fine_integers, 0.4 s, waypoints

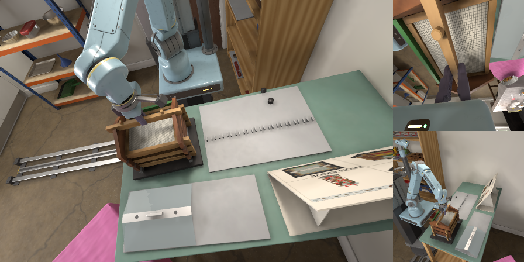R 496 -73 224, -1 0 -100, 100 6 -1, 11. Base. Camera 821 139 650, -51 -11 -86, 11 98 -19
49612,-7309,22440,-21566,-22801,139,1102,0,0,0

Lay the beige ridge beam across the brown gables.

49627,-7372,21717,-21560,-22924,23,2117,0,-67,0
